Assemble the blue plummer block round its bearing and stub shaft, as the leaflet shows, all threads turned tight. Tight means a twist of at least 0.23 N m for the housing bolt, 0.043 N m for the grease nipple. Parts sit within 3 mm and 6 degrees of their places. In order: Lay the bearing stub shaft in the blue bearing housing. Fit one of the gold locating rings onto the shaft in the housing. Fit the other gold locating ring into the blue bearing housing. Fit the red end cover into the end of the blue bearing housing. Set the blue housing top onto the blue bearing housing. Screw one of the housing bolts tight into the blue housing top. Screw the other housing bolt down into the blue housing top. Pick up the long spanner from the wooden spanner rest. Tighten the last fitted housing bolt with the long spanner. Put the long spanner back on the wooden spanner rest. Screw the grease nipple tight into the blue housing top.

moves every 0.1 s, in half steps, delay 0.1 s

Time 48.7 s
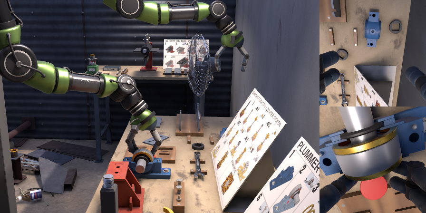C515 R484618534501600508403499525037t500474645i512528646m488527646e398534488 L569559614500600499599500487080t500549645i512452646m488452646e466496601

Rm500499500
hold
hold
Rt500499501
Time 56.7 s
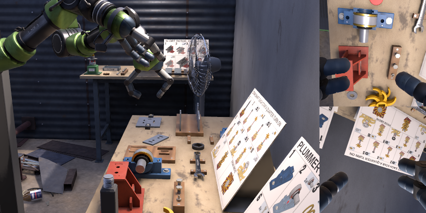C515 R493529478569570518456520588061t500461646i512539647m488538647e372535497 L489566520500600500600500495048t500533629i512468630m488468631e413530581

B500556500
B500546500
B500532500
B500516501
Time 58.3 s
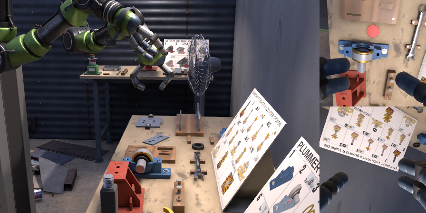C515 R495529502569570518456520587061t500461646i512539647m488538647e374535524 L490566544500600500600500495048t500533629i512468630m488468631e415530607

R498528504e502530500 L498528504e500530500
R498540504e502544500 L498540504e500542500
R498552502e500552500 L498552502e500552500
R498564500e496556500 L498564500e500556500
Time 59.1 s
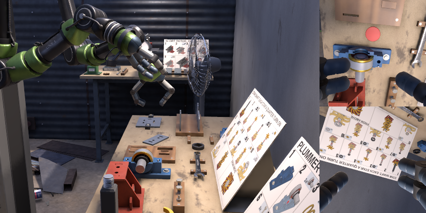C515 R495544503569570518456520587061t500461646i512539647m488538647e373547524 L490581544500600500600500495048t500533629i512468630m488468631e415542607

R498554502e502558500 L498554502e500558500
R498556502e502558500 L498556502e500558500
R498554502e502558500 L498554502e502558500
R498556502e502558500 L498556502e500558500
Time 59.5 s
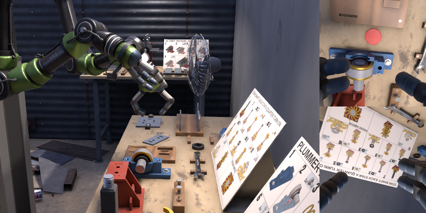C515 R495553503569570518456521587061t500461646i512539647m488538647e373556524 L490590544500600499600500495048t500533629i512468630m488468631e415551607

R498554502e502558500 L498556502e502558500
R498556502e500558500 L498558502e500558500
R498556502e502558500 L498556502e502558500
R498556502e500558500 L498556502e500558500
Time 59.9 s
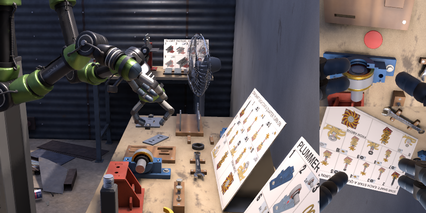C515 R495562503569570518456521587061t500461646i512539647m488538647e373565524 L490599544500600499600500495048t500533629i512468630m488468631e415560607

R498554502e502558500 L498554502e502558500
R498554502e502558500 L498554502e502558500
R498556502e500558500 L498556502e500558500
R498556502e500558500 L498556500e502558500
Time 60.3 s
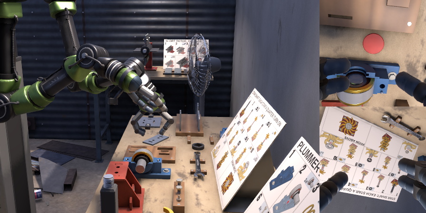C515 R495571503569570518456521587061t500461646i512539647m488538647e373574524 L490608544500600500600500495048t500533629i512468630m488468631e415569608

R498556500e500558500 L498556500e502558500
R496556500e500558500 L498556500e502558500
R498556500e502558500 L498556502e502558500
R498554502e502558500 L498554502e500558500
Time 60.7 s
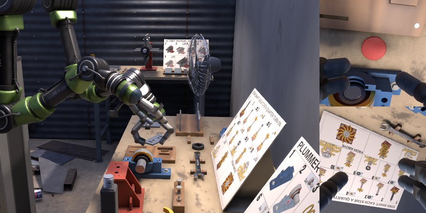C515 R495580503569570518456521587061t500461646i512539647m488538647e373583524 L490617544500600499600500495048t500533629i512468630m488468631e415578607

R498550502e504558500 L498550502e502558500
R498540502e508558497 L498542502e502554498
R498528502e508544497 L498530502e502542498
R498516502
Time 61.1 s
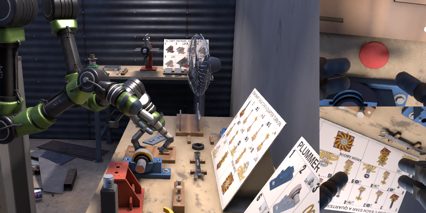C515 R495587503569570518456521587061t500461646i512539647m488538647e374591524 L490624544500600500600500495048t500533629i512468630m488468631e415586607

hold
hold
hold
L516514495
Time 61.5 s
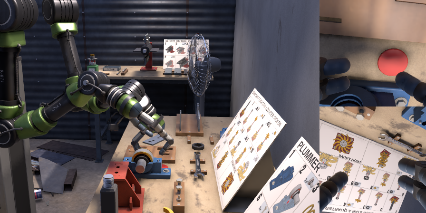C515 R495589503569570518456521587061t500461646i512539647m488538647e374595524 L490626544500600499600500495048t500533629i512468630m488468631e415589607

L533526490
L545538487
L545542489500500502500
L531544492
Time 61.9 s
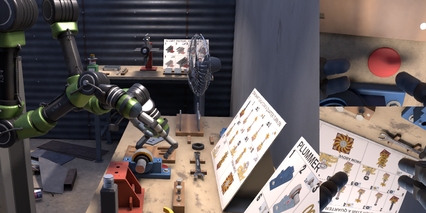C515 R495589503569570518456521587061t500461646i512539647m488538647e374595524 L495630543500600500600500495048t500533629i512468630m488468631e418588605

L518540495500500500500
L506536500
L500528502
L498518502
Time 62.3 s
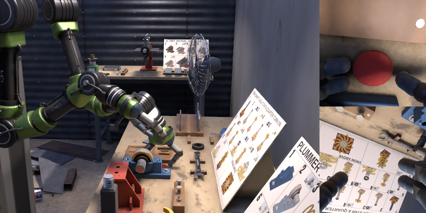C515 R495589503569570518456521587061t500461646i512539647m488538647e374595524 L498636542499600500600501495048t500533629i512468630m488468631e420587604

L498510502
hold
hold
Lt500496501i500504500m500504500
Li500505500m500505500
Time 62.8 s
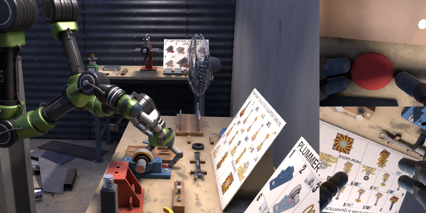C515 R495589503569570518456521587061t500461646i512539647m488538647e374595524 L498637542500600500600500495047t500533629i512468630m488468631e420587604

Lt500496501i500505500m500505500
Lt500495500i500505500m500505500
Lt500495500i500505500m500505500
Lt500500501i500500501m500505500
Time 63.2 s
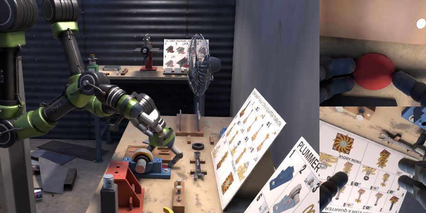C515 R495589503569570518456521587061t500461646i512539647m488538647e374595524 L499637542501600500600499495038t500529629i512474631m488474631e420587604

Lt500501500i500499500m500505500
Lt500498499i500502499m500501499
Lt500496499i500503499m500502499
hold
Lm500502499
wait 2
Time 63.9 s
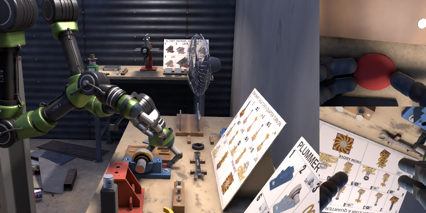C515 R495589503569570518456521587061t500461646i512539647m488538647e374595524 L499637542500600500600500495034t500527628i512475631m488476631e420587604

L496502502
L496498502
L496494502
L496488502
L498482502
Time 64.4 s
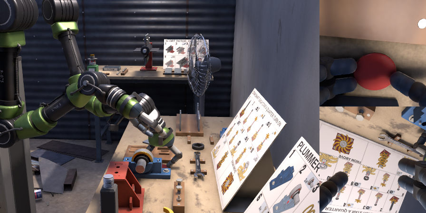C515 R495589503569570518456521587061t500461646i512539647m488538647e374595524 L498637542500600500600500495034t500527629i512475631m488476631e420587604

L498476502
L498474502
L498472502
L498472502
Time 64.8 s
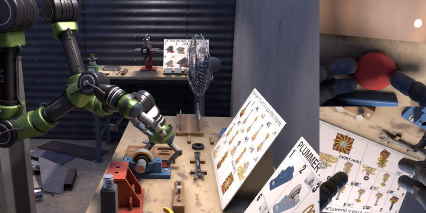C515 R495589503569570518456521587061t500461646i512539647m488538647e374595524 L498634542500600500600500495034t500527629i512475631m488476630e420587604

L498474502t500496499i500503499
hold
L500488500
hold
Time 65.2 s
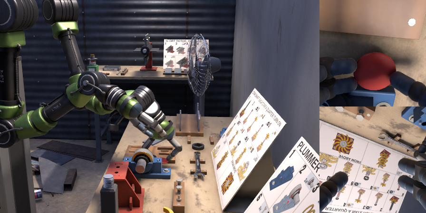C515 R495589503569570518456521587061t500461646i512539647m488538647e374595524 L498630542500600500600500495034t500527629i512475631m488476630e420587604

hold
hold
L498474502
L498450502498498502500
L498432504491492509500
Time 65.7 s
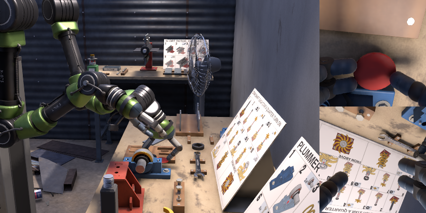C515 R495589503569570518456521587061t500461646i512539647m488538647e374595524 L498630542500600500600500495034t500527629i512475631m488476630e421587603

L498432506483484519500
L499444510472474532500
L499458512465464543500
L499468512461458549500
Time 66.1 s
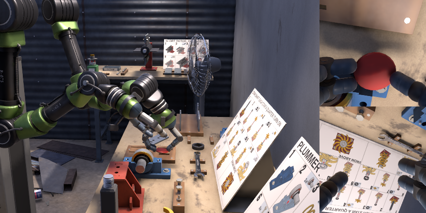C515 R495589503569570518456521587061t500461646i512539647m488538647e374595524 L498620542492599493600508501034t500527629i512475631m488476630e424585603

L497474512460454553500
L493476511462452555500
L491478511464452555500
L489480509468450556500
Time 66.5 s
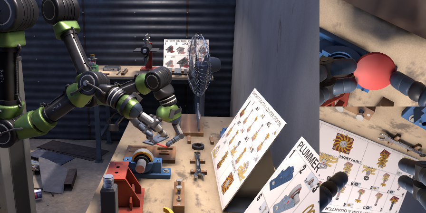C515 R495589503569570518456521587061t500461646i512539647m488538647e374595524 L497615543471590468591536519034t500527629i512475631m488476630e430584605

L486482507470450556500
L484484505472450558500
L484486505474450558500
L482488503476450560500
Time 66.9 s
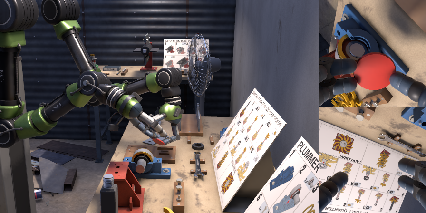C515 R495589503569570518456521587061t500461646i512539647m488538647e374595524 L495612543459572445569565533034t500527629i512475631m488476630e433583609

L480490503478450562500
L478492502481452564500
L478494500485452565500
L480494497487454565500
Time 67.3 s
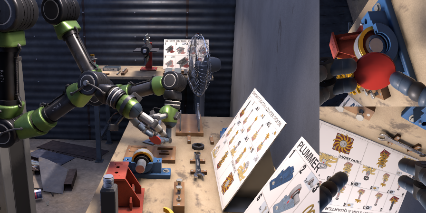C515 R495589503569570518456521587061t500461646i512539647m488538647e374595524 L492610543456550425535586538034t500527629i512475631m488476630e434584613

L478496496489454567500
L478498496489456567500
L477500494491458569500
L477500492491460569500
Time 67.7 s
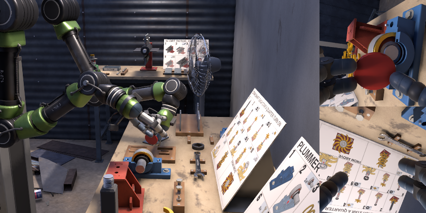C515 R495589503569570518456521587061t500461646i512539647m488538647e374595524 L489609542463530412493593535034t500527629i512475631m488476630e432586616

L477502492493460571500
L477502490495464573500
L479504487495466575500t500496498i500503500m500501501
L481506485496468577500
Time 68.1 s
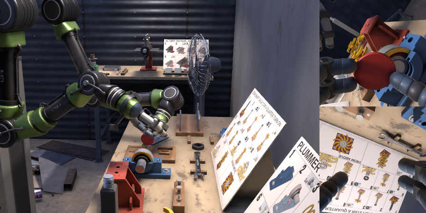C515 R495589503569570518456521587061t500461646i512539647m488538647e374595524 L487609540474515404453584526034t500527629i512475631m488476630e428588619

L483508483496470577500
L485510481498474576500
L487512481498478576500
L491510483497484568500
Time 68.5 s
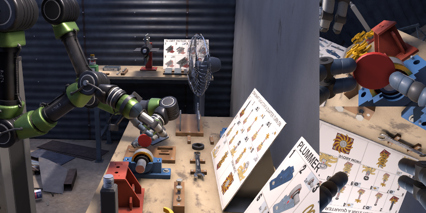C515 R495589503569570518456521587061t500461646i512539647m488538647e374595524 L484610537487505401420558514034t500526629i512474632m488475632e425589620

L493510486496488556500
L495506490499492536500
hold
Lm500503499
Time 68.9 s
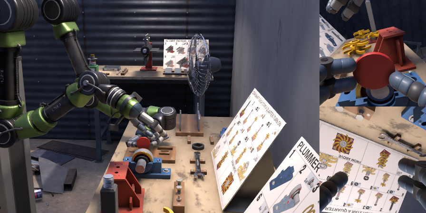C515 R495589503569570518456521587061t500461646i512539647m488538647e374595524 L483612535494500400404529506034t500526628i512474632m488475632e425589620

hold
L498498500498500500500
hold
hold
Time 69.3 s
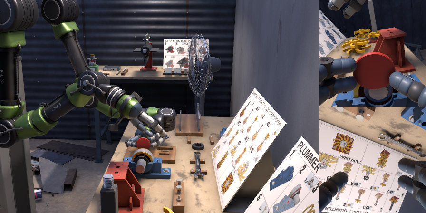C515 R495589503569570518456521587061t500461646i512539647m488538647e374595524 L483612534495500400404526505034t500526629i512474632m488475632e424589620

L500510498500504504500
L500522494502506506500
L499530492502506506500
L498532494
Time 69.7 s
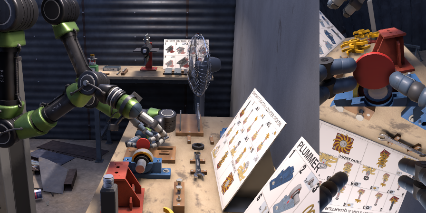C515 R495589503569570518456521587061t500461646i512539647m488538647e374595524 L483613534493500400403525506034t500526629i512474632m488475632e426589619

L498528496
L498524500
L498516500
hold
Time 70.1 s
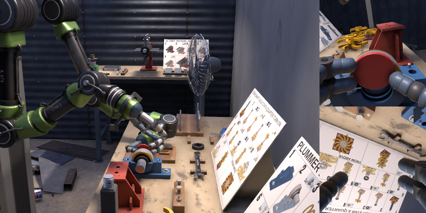C515 R495589503569570518456521587061t500461646i512539647m488538647e374595524 L483618533492501400403523508034t500526629i512474632m488475632e428587617

hold
hold
hold
L498502502
hold
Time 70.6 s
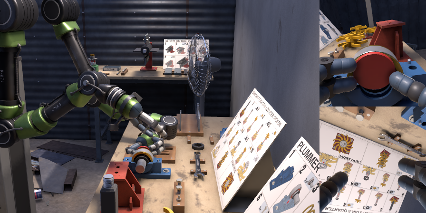C515 R495589503569570518456521587061t500461646i512539647m488538647e374595524 L483619533492501400403523508034t500526629i512474632m488475632e429587617

hold
hold
Lt500498499i500503499m500502499
Lt500499500i500501500m500501500
Lt500501500i500499500m500499500
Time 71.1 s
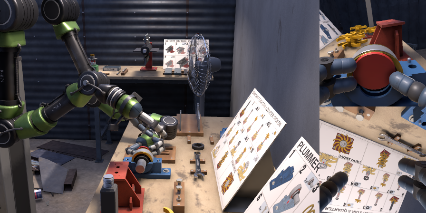C515 R495589503569570518456521587061t500461646i512539647m488538647e374595524 L483619533492501400403523508034t500526629i512474632m488476632e429587617

Lt500502500i500497500m500497500
L498500500t500504500i500496500m500496500
Lt500505501i500495500m500495500
Lt500507502i500495499m500494499
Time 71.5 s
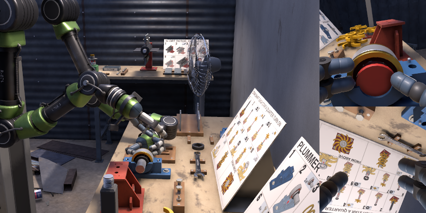C515 R495589503569570518456521587061t500461646i512539647m488538647e374595524 L484619533492501400403523508039t500528628i512471632m488473632e429587617

Lt500508503i500497499
Lt500508504
Lt500507504m500499500
L496502498500500500500t500507503
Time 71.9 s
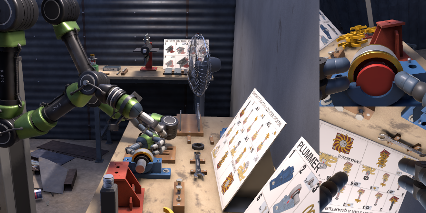C515 R495589503569570518456521587061t500461646i512539647m488538647e374595524 L484619533492501400403523508048t500533630i512468631m488468631e429587617

hold
hold
L497488516504492502500t500512510i500494508m500495508
L499474536510482505500t500513511
L500454556531468516500t500513509
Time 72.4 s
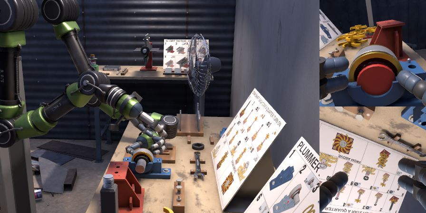C515 R495589503569570518456521587061t500461646i512539647m488538647e374595524 L484618534493502400403522508058t500540637i512464635m488464635e429587618

L505438566554458526500t500502502
L512428577571446539500t500494496
L518422585578438546500t500492496
L529422594576430551500
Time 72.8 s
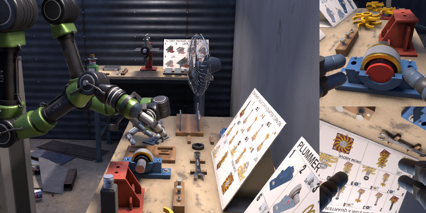C515 R495589503569570518456521587061t500461646i512539647m488538647e374595524 L486611544512530405401509490064t500543640i512462639m488462639e416592624

L539422601572424553500
L552428609568418553500t500499499
L563434616562414554500t500499499
L571442619556410550500
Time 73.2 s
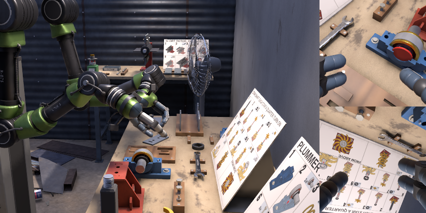C515 R495589503569570518456521587061t500461646i512539647m488538647e374595524 L493600560531569434412494452060t500540638i512462639m488462639e412593626

L579450623550408549500
L585458624543408545500
L589464624537406541500
L593472624531408538500
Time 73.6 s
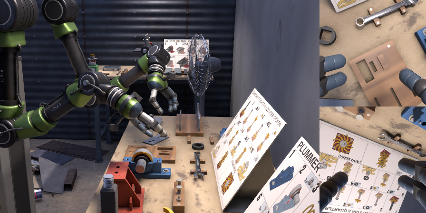C515 R495589503569570518456521587061t500461646i512539647m488538647e374595524 L505593580533590471447493416060t500539637i512462639m488462639e423590625

L597478621527408534500
L599484621522408530500
L603490621518408527500
L605498621514410523500
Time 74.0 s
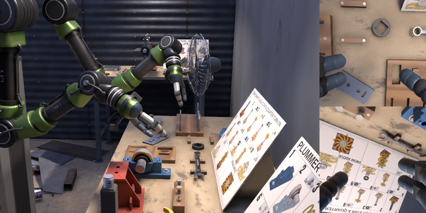C515 R495589503569570518456521587061t500461646i512539647m488538647e374595524 L520590599522598499494500400060t500539637i512462639m488462639e436585626

L605504623509410519500
L605510623505410518500
L607514623503410514500
L607520621501412510500
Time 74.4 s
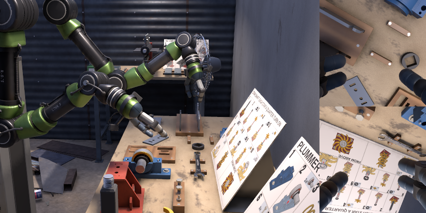C515 R495589503569570518456521587061t500461646i512539647m488538647e374595524 L537591618507599510541507409060t500539637i512462639m488462639e448577630

L607524621498412506500
L605530619494412502500
L605536619492412499500
L603542617489412493500
